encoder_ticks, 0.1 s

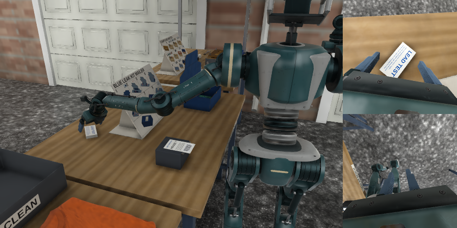R joints 128 68 -98 128 118 -102 62, 311 -258 320, 0 0 -100, 0 -100 0, 33. L joints 138 131 -102 47 65 -56 -26, 29 877 45, 30 49 -82, 85 -52 0, 105. Torso joints 400. Base. Camera -1085 236 666, 89 18 -42, 20 -98 -1
3500,2816,932,3505,3388,886,2756,33,3618,3533,891,2584,2786,1410,1758,105,400,0,0,2048

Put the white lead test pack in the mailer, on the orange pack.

3500,2816,932,3505,3387,886,2756,33,3654,3516,866,2523,2792,1437,1721,105,400,0,0,2048
